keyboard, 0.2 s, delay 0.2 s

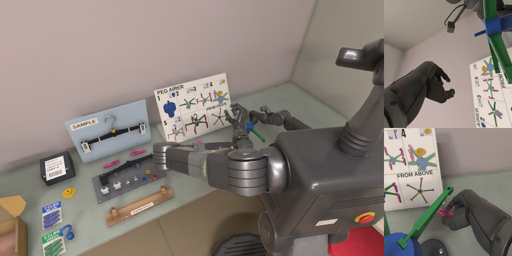R 299 858 952, -65 76 -2, -7 -3 100, 8, tips 16 30 124, 16 62 126, 6 44 66, -10 41 59, -22 41 53. L 180 650 822, -56 2 83, -73 46 -51, 10, tips 15 -29 124, 15 -65 126, 6 -43 74, -10 -40 66, -21 -39 60. Base. Camera 1709, 1 68 73, 100 -1 0

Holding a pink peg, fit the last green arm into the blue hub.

R> d35 r21 w3 i3 q1 l3 x8 thumb 1 2 0 index -1 -1 -1 little 0 0 1 L> d1
